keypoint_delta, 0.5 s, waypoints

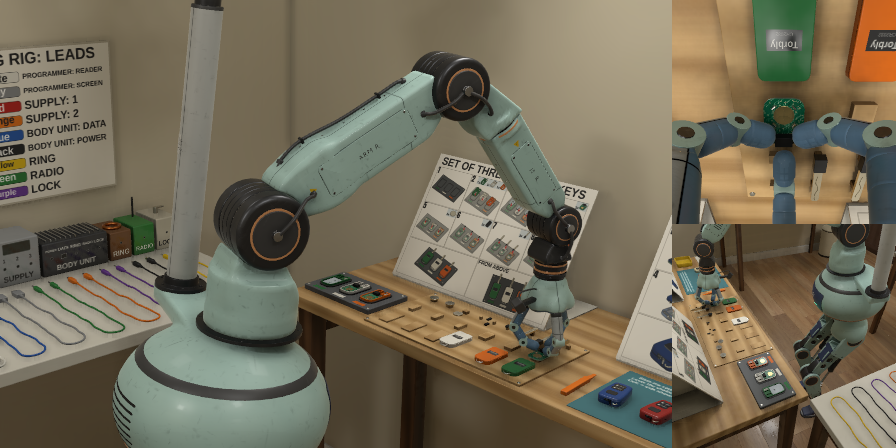R 398 757 1651, 1 100 0, -22 0 98, 16, tips 0 -16 133, 14 8 132, -14 8 133. Base. Camera 770, 0 30 95, 100 -2 0

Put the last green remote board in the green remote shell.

R500501500498501510503501490t500505500i496498500m504497500 B500500500
